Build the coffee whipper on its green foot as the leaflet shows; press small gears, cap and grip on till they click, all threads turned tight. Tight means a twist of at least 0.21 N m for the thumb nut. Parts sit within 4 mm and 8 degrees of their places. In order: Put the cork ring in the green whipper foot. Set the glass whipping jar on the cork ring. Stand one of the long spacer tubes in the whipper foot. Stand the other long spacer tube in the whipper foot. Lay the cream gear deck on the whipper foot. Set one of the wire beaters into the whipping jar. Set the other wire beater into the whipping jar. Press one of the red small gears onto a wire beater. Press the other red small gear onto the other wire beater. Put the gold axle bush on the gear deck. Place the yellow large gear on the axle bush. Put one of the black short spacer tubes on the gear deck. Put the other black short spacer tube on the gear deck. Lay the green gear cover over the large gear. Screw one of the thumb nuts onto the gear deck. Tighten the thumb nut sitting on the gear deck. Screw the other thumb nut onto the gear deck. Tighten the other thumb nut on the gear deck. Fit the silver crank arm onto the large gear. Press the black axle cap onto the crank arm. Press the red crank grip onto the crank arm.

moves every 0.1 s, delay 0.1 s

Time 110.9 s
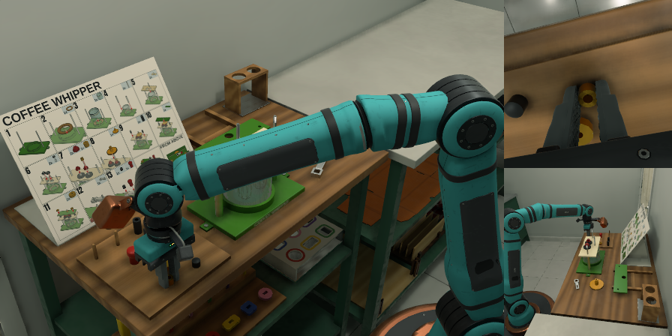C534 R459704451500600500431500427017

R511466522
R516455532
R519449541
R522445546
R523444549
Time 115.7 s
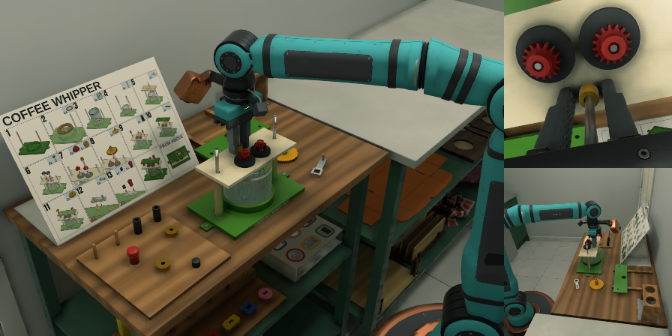C534 R494675524500600500431500427028

R501486500
R501472500
R501459500
R502445500
R502437500
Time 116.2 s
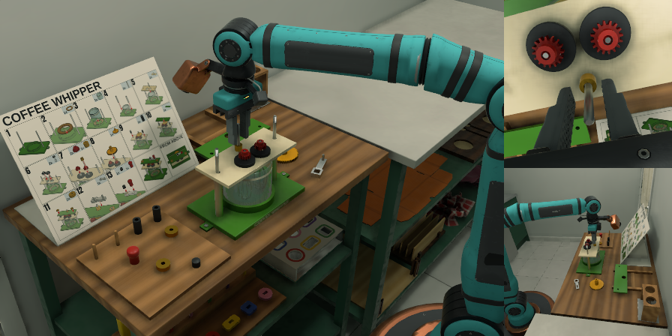C534 R494662525499600500431500427028

R504439503
R507448508500501500503
R512468517
R518489526500502499500
R524511534500502499500
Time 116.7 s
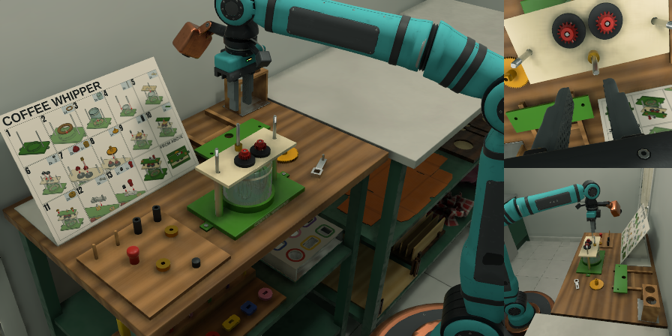C534 R496647529499600500431499428031

R529528541500503500500
R531537545500503500500
R532541546
R532543547501503500500
R532545546
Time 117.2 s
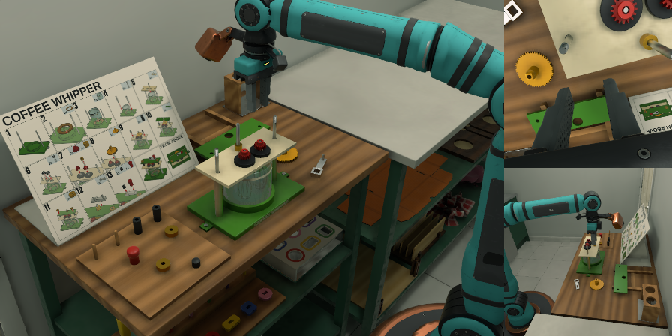C534 R508660545500600499428499430031

R531547545501503500500
R530549543
R528551540501502500500
R525552536501502500500
R522548530501502500500
